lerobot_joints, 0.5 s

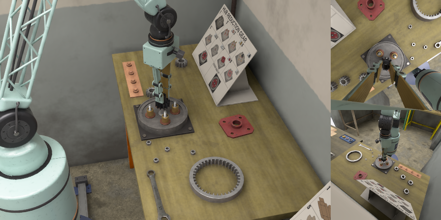R joints 72 21 128 0 31 62, 204 -525 930, 0 0 -100, -72 69 0, 27. Torso joints 29. Camera -1043 -289 1938, 74 -15 -65, -21 -98 -1
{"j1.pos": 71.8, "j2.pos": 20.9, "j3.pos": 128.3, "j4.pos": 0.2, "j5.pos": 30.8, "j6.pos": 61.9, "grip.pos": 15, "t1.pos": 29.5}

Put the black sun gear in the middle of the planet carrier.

{"j1.pos": 71.8, "j2.pos": 21.7, "j3.pos": 128.8, "j4.pos": 0.2, "j5.pos": 29.5, "j6.pos": 60.2, "grip.pos": 12, "t1.pos": 29.5}
